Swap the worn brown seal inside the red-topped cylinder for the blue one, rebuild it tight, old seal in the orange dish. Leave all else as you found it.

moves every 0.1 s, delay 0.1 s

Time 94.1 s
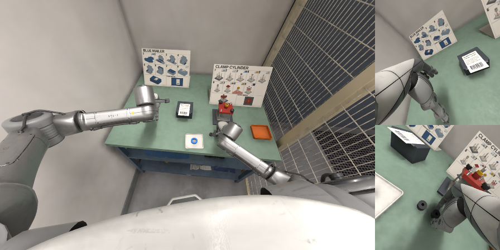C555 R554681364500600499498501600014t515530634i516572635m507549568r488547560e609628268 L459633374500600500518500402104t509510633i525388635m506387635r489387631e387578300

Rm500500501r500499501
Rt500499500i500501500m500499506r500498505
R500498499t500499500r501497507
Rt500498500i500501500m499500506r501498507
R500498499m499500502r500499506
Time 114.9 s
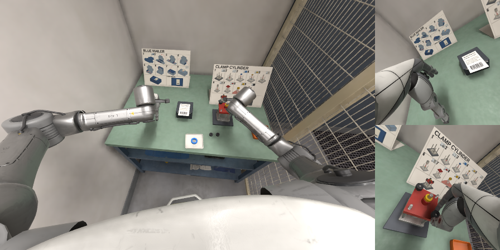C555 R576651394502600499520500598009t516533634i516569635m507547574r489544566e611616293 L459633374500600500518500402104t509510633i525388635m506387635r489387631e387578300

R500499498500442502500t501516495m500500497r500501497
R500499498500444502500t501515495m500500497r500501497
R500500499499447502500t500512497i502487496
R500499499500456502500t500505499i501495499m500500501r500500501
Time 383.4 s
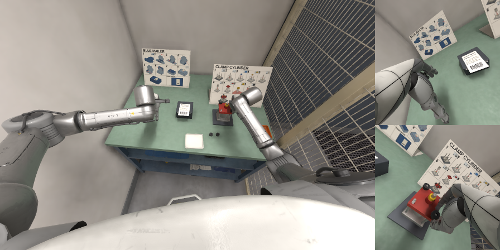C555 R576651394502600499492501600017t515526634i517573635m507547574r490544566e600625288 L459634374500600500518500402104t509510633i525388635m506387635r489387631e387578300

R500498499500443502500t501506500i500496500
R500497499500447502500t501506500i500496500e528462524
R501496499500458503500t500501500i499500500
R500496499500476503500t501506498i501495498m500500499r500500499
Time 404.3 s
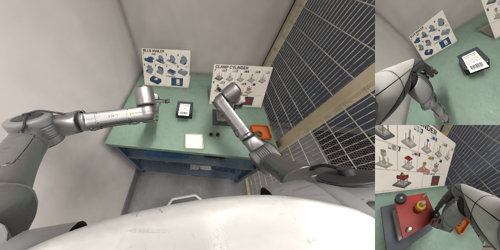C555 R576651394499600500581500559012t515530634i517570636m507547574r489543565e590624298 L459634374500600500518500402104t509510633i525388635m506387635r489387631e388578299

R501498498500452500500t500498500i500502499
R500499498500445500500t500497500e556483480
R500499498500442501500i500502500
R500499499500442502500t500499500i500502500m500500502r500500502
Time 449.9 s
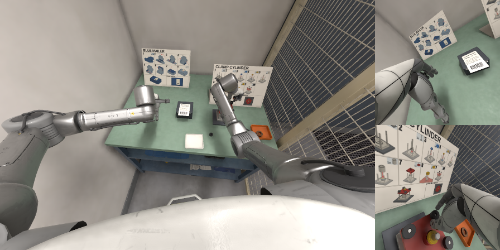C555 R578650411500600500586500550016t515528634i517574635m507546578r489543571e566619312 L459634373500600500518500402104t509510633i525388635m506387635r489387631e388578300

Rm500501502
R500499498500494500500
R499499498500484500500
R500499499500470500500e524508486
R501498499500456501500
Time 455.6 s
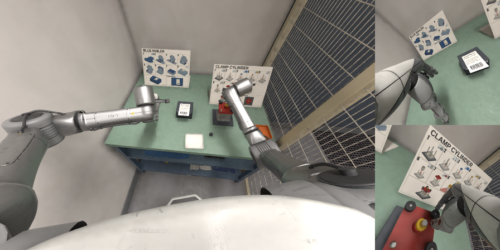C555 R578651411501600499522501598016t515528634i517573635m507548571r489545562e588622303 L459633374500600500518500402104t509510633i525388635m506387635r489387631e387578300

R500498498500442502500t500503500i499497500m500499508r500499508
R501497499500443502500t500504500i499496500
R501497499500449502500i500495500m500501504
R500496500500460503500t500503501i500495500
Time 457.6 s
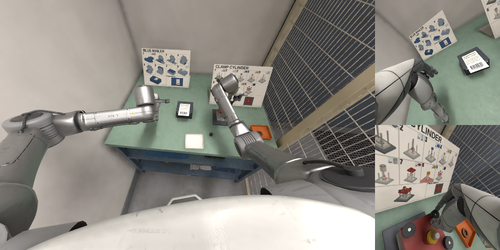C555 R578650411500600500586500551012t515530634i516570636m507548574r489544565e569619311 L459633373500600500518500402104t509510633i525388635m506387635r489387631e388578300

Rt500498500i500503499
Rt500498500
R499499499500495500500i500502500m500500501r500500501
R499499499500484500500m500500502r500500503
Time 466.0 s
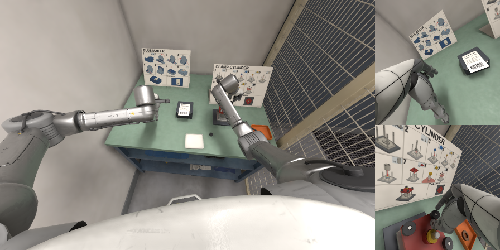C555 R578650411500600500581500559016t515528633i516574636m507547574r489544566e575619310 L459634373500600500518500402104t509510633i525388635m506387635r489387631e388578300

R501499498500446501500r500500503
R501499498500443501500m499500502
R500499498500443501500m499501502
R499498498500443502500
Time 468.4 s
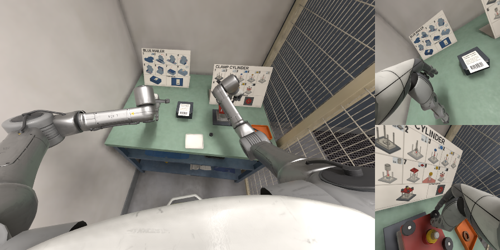C555 R578651411500600500580500559012t515531635i517570636m507547572r489544564e577619310 L459634373500600500518500402104t509510633i525388635m506387635r489387631e388578299

R500499498500446500500t499497500i500503500e550499480
R500499498501443500500
R500499498500442501500m500500502r500500502
R500498499500442502500t500499500i499500500m500500505r500500505
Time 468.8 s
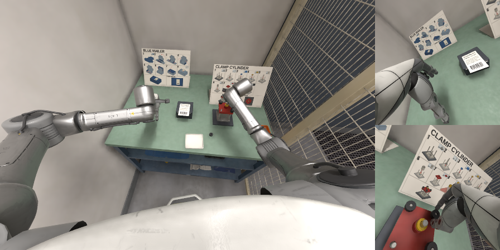C555 R578651411501600499522500598016t515528634i517573635m507547572r489544564e595619303 L459633374500600500518500402104t509510633i525388635m506387635r489387631e387578300

R500498499500443502500t501504500i499498500m500500507r500500507
R500498499500443502500t501505500i499496500
R501497499500448502500t501505500i500495500
R500495499500459503500t500504500i500495500
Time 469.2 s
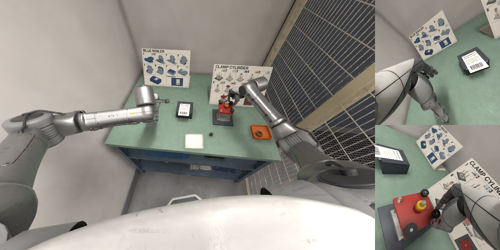C555 R578652411502600499442502582012t515531634i516572636m507547579r489544571e611605307 L459634374500600500518500402104t509510633i525388635m506387635r489387631e387578300

R499496499500478502500t500504499i501495499
R498497499500503501500t501510497i502488496m500500497r500500497
R499497498500527501500t501516495i502483494e499517486
R499497497500544501500t501516495i502484495m500500496r500500497
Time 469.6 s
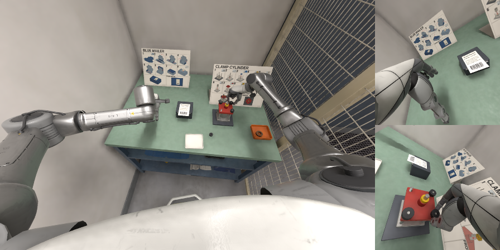C555 R578651411501600500419501559010t516532634i517570636m507547579r489544570e613598311 L459634373500600500518500402104t509510633i525388635m506387635r489387631e387578299

R498497498500553500500t501517495i502483495m500500497r500500497
R498497498501557500500t501516495i503483495m500500497r500500497e470537486
R497497499502558499500t501516495m500500497r500500497
R497497499501558499500t501516495m500500497r500501497
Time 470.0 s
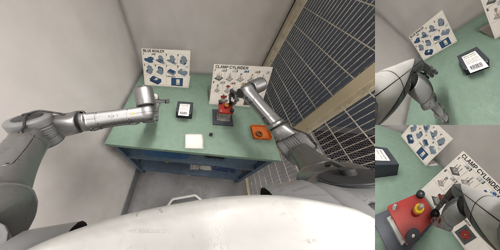C555 R578651411499600498477501597009t516534634i516570635m507547574r489544566e607611303 L458634373500600500518500402104t509510633i525388635m506387635r489387631e387578300

R497497500501557499500t501516495m500500497r500501497
R498497500501558498500t501516495m500500497r500501497
R498496500500553498500t501509498i501491498m500500499r500500499e449496528
R498497500500541498500t500502500i500501500m500500502r500499502e461490526
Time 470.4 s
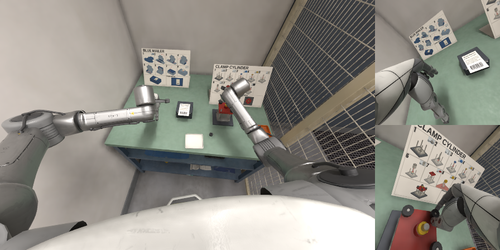C555 R578651411498600500565501576009t516533634i517569635m507547570r489545562e582619308 L459633374500600500518500402104t509510633i525388635m506387635r489387631e387578300

R499497500500522498500t500501500i500501500m500500502
R499497499500497498500t500501499i500502500
R500498498500474499500t500501499i500501500
R501499498500457500500t500500499i500501500
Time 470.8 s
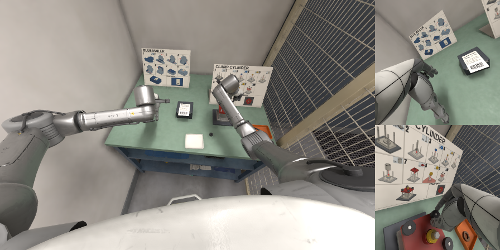C555 R578651411500600500580500560012t515531634i517571636m507547572r489544564e578618310 L459634373500600500518500402104t509510633i525388635m506387635r489387631e388578299

R501499499500447500500t500497500i500503500e549497481
R500499499500443500500i500502500
R500499498500442501500
R500498498500442502500t500499500m500500503r500500502
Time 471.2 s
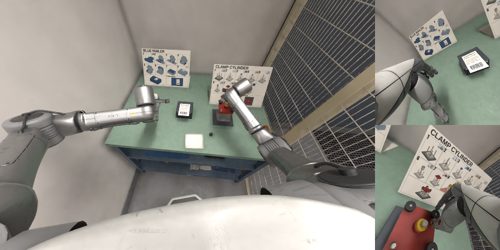C555 R578651412502600499522500598015t515529634i517574636m507547572r489544564e596618303 L459633374500600500518500402104t509510633i525388635m506387635r489387631e387578300

R500498499500443502500t500503501i499496500m499500508r500499507
R500498499500443502500t501504501i500495500
R501497499500448502500t501505500i500494500e509464529
R500496499500459503500t500503499i500496499m500500501
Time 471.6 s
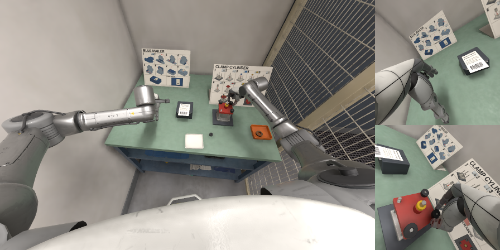C555 R577652411502600499442502581012t515531635i516572636m507547579r490543570e613604307 L459633374500600500518500402104t509510633i525388635m506387635r489387631e387578300

R499496499500478502500t501508497i501490497m500500499r500501499
R499496499500503501500t501514496i502484495m500500496r500500497
R499497498499526500500t501517495i502483495r500500497
R499497498500544500500t501517495m500500497r500500497
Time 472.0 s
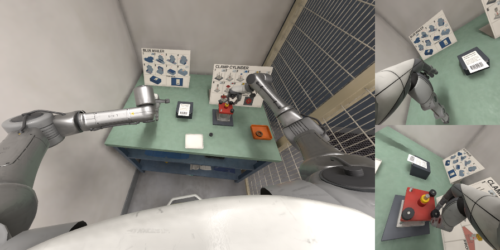C555 R578651411501600500422501563009t516533634i516569635m507547577r489543569e614600309 L459634373500600500518500402104t509510633i525388635m506387635r489387631e387578299

R499497498501553500500t501517495i503483495m500500497r500500497
R498497498502557500500t501516495m500500497r500500497e472537484
R498497499501557500500t501515495i503482494m500500497r500501497
R498497499501558499500t501515495m500500497r500501497
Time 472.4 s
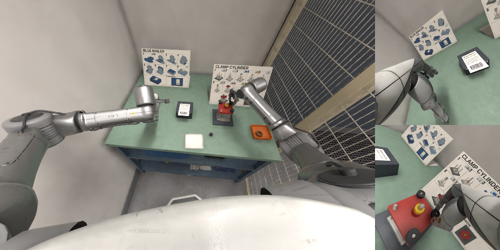C555 R578651411500600499477501597008t516534634i517570636m507547574r489543565e609610303 L458633373500600500518500402104t509510633i525388635m506387635r489387631e387578300

R498497500501558498500t501516495m500500497r500501497
R499497500501558498500t501516495m500500497
R499496499500552498500t501510498i501491498m500500499
R499496499500541498500t500502500i500500501m500500502r500500501
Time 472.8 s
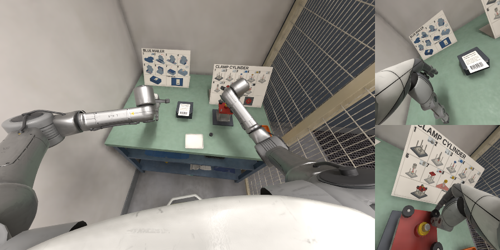C555 R578652411498600500557501582009t516532634i517568635m507548570r489545562e588619306 L459634373500600500518500402104t509510633i525388635m506387635r489387631e387578300

R499497499500527498500t500501500i500501500m500500502
R499497499500513498500t500501499i500501499
Rt500500499i500501499
Ri500502500
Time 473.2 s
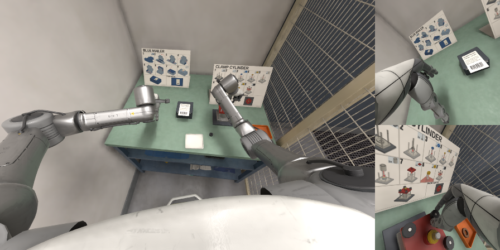C555 R578651411500600501586500551012t515530635i517570636m507547571r489545562e576617312 L459634373500600500518500402104t509510633i525388635m506387635r489387631e388578300

Rt500498499i500504500
R499499499499496500500t500498500i500503500
R499499499499487500500t500498500e514501496
R500499498500475500500m500500504r500499504
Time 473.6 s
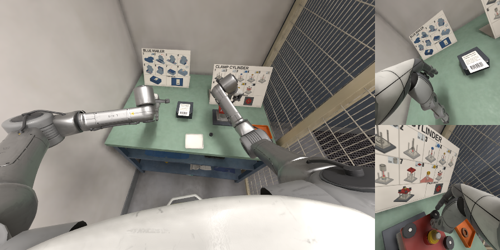C555 R578651411500600500585500552016t515529634i517574635m507547571r489545562e576617312 L459634373500600500518500402104t509510633i525388635m506387635r489387631e388578300

R501499498500463501500m500500506r500499506
R501499498500455501500i499500500m500500506r500499506
R501499498500453501500m500499504r500500504
R500499498500453501500m500500502e544487488
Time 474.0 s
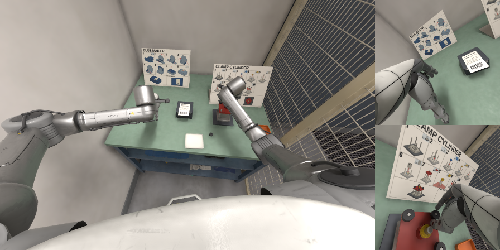C555 R578651411501600499543500590017t515528634i517574635m507547578r489543569e594618304 L459633374500600500518500402104t509510633i525388635m506387635r489387631e387577300

R500499499501452501500m500500502r500500502
R501498499501452502500t500502500i500497500
R501498498500452502500t500504500i500495500
R501497498500457502500i500495500
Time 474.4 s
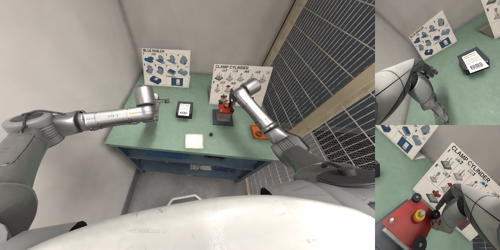C555 R577651411501600500484501599016t515528634i516574635m507547580r489543571e607611303 L459633374500600500518500402104t509510633i525388635m506387635r489387631e387578300

R500497499500466502500t500503500i500495500
R499497499500482502500t500503501i500499500
R499498499500503501500t500501500i501496499
R500498498500522501500t501508497i502490497m500500498r500500498
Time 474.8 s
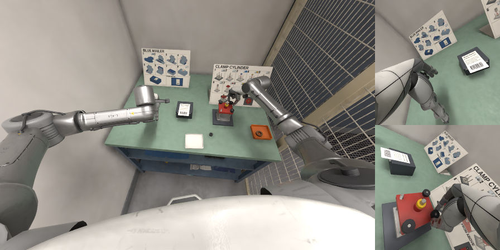C555 R577651411501600500440500580011t515531634i516570636m507547580r489543571e615602307 L459633374500600500518500402104t509510633i525388635m506387635r489387631e387578300

R499499498500536500500t501514495i502484495m500500496r500500497
R499499498500544500500t501516495i502483494r500500497e471530492
R499498499501547499500t501515496i502482495m500500497r500500497
R499498499501548499500t501515496i503483495m500500497r500500497
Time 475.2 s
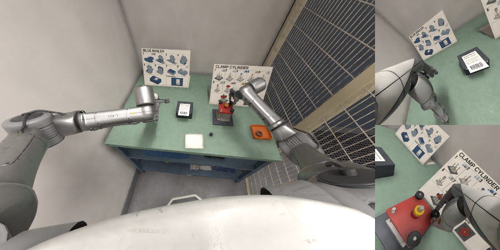C555 R578651411499600499481501598009t516533633i516569635m507547576r489543569e609610303 L459633373500600500518500402104t509510633i525388635m506387635r489387631e387578300

R499498499501548499500t501515496m500500497r500500497
R499498499500548498500t501516496m500500497r500500497
R499498499500548498500t501516495m500500497r500501497e453501523
R499498499500543498500t501509498i501491498m500500499r500500499
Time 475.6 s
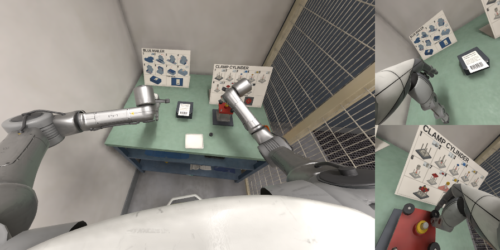C555 R578651411499600500549501587009t516532634i517568635m507547573r490544565e591618305 L459633374500600500518500402104t509510633i525388635m506387635r489387631e387578300

R499498499500534498500t500501500i500499500m500500502r500500502
R499498499499518499500t500500499i500501500
R499498499499498499500t500500499
R500499499500479499500t500499500i500500499
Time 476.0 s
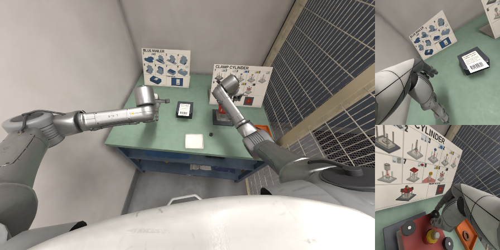C555 R578651411499600500583501555012t515531634i517570636m507547573r490544565e579617312 L459634373500600500518500402104t509510633i525388635m506387635r489387631e388578300

R501499498500464500500t500499500i500501499e534503483
R501498498500455500500t500497500i500503500
R500499498500452501500i500503500
R499499499500452501500t500499500m500500501r500500501
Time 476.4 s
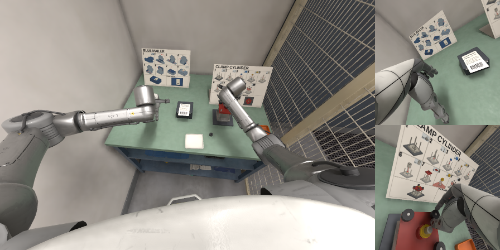C555 R578651411501600499551500586014t515529634i517572635m507547574r489544565e591618306 L459633373500600500518500402104t509510633i525388635m506387635r489387631e387578300

R500499499500452501500i499501500m500500503r500499503
R500498498500453502500t500502500i499498500m499500506r500500506
R500498498500453502500t500504500i499496500
R500497499501457502500i500496500
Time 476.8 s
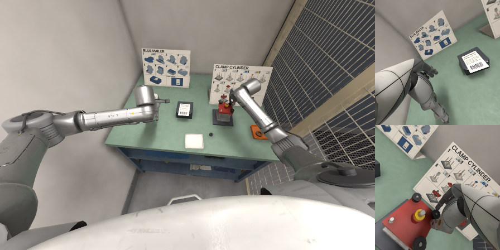C555 R578651411501600499484501599015t515528634i516574635m507547577r490543569e607611303 L459634374500600500518500402104t509510633i525388635m506387635r489387631e387578300

R501497499501466502500t500503500i500495500
R500497499500482502500t500498500i500499500
R499497499500503501500t500505499i501494498r500500499
R499498499500522501500t501511497i502488496m500500497r500500497
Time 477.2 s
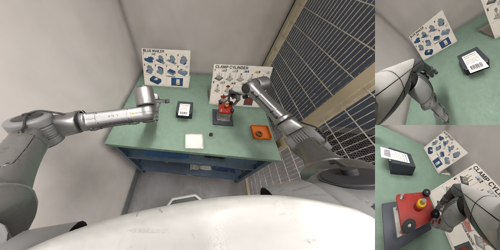C555 R578651411501600500440500580012t515531634i516571636m506547580r489544572e614602307 L459634374500600500518500402104t509510633i525388635m506387635r489387631e387578300

R499498498500536500500t501516496i502484495
R499498498500544500500t501515496m500500497r500500497
R499498499501547500500t501514496i502484495m500500497r500500497
R499498499501548499500t501514496m500500497r500500497
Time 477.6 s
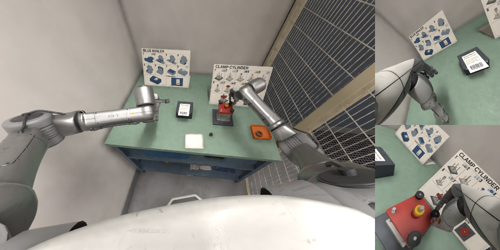C555 R578651411499600499481501598009t516533634i517569635m507547577r489544568e609610303 L459633373500600500518500402104t509510633i525388635m506387635r489387631e387578300

R499498499500548498500t501514496m500500497r500500497
R499498499500548498500t501514496m500500497r500500497
R499498499500548499500t501514495m500500497r500501497
R499498499500544499500t500508498i501491498m500500499r500500499e458496525
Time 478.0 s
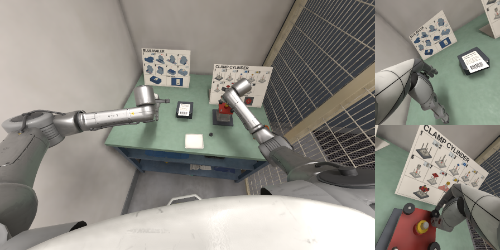C555 R578651411499600500549501587009t516533634i517569635m507547573r490544564e592618305 L459634374500600500518500402104t509510633i525388635m506387635r489387631e387578300

R499498499500534498500t500501500i500499500m500500502r500500502
R499497499500518498500t500499500i500501500
R499498499500498499500
R500499499500478499500i500501500
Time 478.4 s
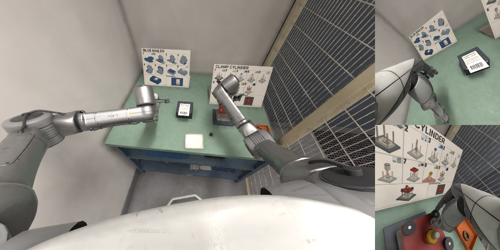C555 R578651411499600500583500555012t515531634i517571635m507547573r489544565e580617311 L459633373500600500518500402104t509510633i525388635m506387635r489387631e388577299

R501499498499463499500t500499500
R501498498500456500500i500502500e541498483
R500499498500453501500i500501500
R500499498500452501500t500499500
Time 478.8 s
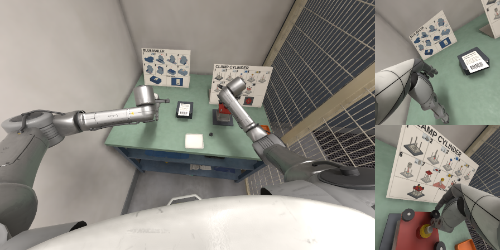C555 R578651411501600499551500586013t515530634i517572635m507547574r489544565e591618306 L459633373500600500518500402104t509510633i525388635m506387635r489387631e387578300

R500498499500452501500t500498500m500500502r500499503
R500498499500452502500t500502500i499498500m500500507r500499506
R500498499500453502500t501504500i500496500m500500506
R501497499501457502500i500495500
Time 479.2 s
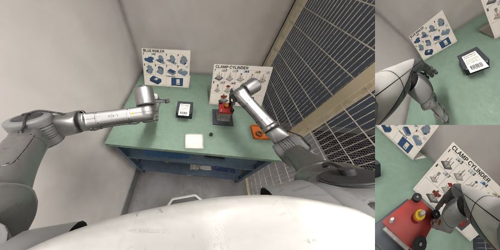C555 R577651411501600499483501599014t515529634i517572635m507547577r490543568e608611303 L459633374500600500518500402104t509510633i525388635m506387635r489387631e387578300

R501497499501466502500t501503501i500499500
R500497499500482502500t500504499i501494498
R499497499500503501500t501510497i502487496m500500497r500500497
R499498499500522500500t501516495i502483495
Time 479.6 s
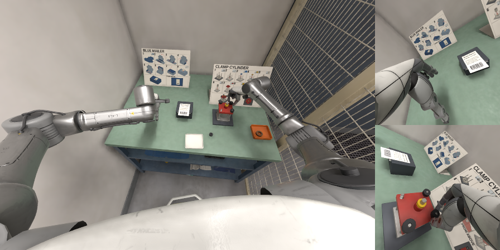C555 R578651411500600500440500580011t515532635i517570636m507547580r489543571e615601307 L459633374500600500518500402104t509510633i525388635m506387635r489387631e387578300

R499498498500536500500t501516495m500500496r500500497
R499498498500544500500t501516495i502484495m500500497r500500497
R499497499501548500500t501516495m500500497r500500497
R499498499501548499500t501515496i503483495m500500497r500500497
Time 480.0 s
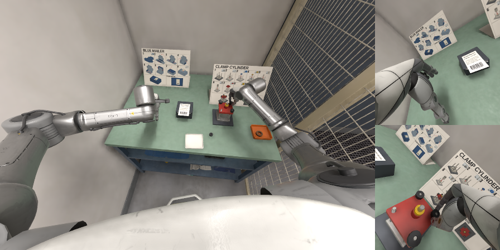C555 R578651411500600499481501598009t516533634i516569635m507547576r490543567e610609303 L459633373500600500518500402104t509510633i525388635m506387635r489387631e387578300

R499498499500548499500t501515496m500500497r500501497
R499497499500548499500t501515495m500500497r500501497
R499497499500548498500t501516495m500500497r500501497
R499498499500544498500t501509498i501491498m500500499r500500499
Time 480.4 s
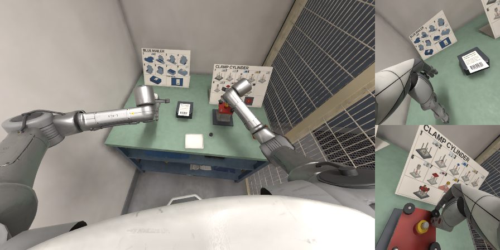C555 R578651411498600500549501587009t516532634i517569635m507547572r489544563e593617305 L459633374500600500518500402104t509510633i525388635m506387635r489387631e387578300

R499497499500535498500t500501500i500499500m500500502r500499502
R499497499500523499500t500501500i500501500
R499498499500511499500t500500499i500501500
Ri500501500
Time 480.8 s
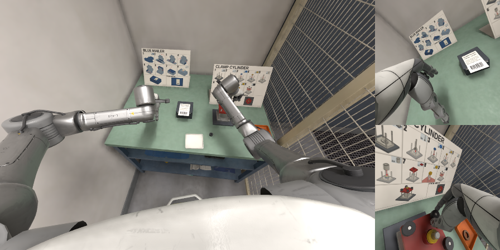C555 R578651411499600500585501553012t515531635i517570636m507547572r490544563e579617312 L459633373500600500518500402104t509510633i525388635m506387635r489387631e388578300

Rt500499500
Rt500497500i500503499
hold
Ri500502500m500500501r500500501
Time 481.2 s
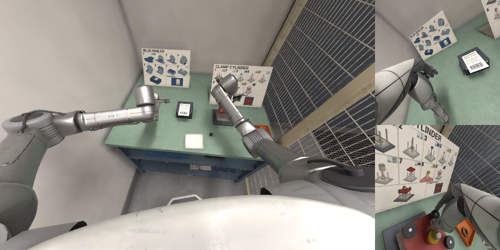C555 R578651411500600500586500550014t515529634i517572636m507547573r489544564e578616313 L459633373500600500518500402104t509510633i525388635m506387635r489387631e387578300

R500498499500496500500i499501500m500500504r500500504e505497501
R500498499500488500500m500500506r500500505e513499496
R500499498500478500500i499500500r500500505
R501500498500468500500
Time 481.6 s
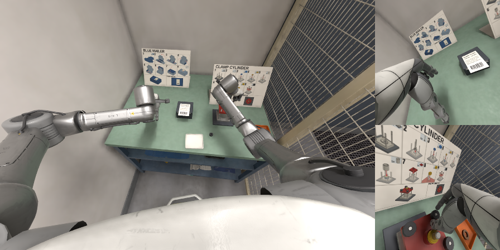C555 R578651411500600500582500557017t515528634i517574635m507547577r490543568e581617312 L459634373500600500518500402104t509510633i525388635m506387635r489387631e388578300

R500499498500465500500m500500502r500500502
R500499498500470501500
R500499499500480501500
R500498499
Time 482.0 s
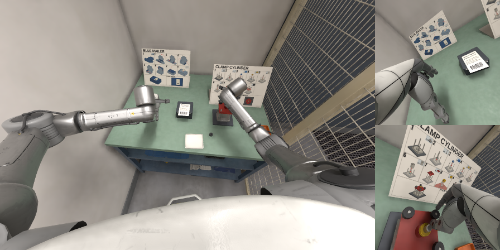C555 R577651411501600499549500587017t515528634i516574635m507547580r489543571e592618306 L459634374500600500518500402104t509510633i525388635m506387635r489387631e387578300

R500499499500497501500
hold
R500498498501500500500t500502500i500497500
R500498498t500503500i500495500
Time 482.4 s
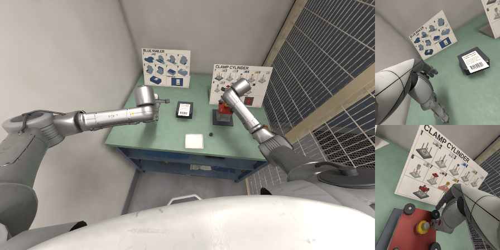C555 R578651411500600499541501591017t515528634i516574635m507547580r489543571e595617305 L459634374500600500518500402104t509510633i525388635m506387635r489387631e388578300

Rt500503500
Rt500503500i500495500
Rt500503501i500501500
Rt500499500i500498499
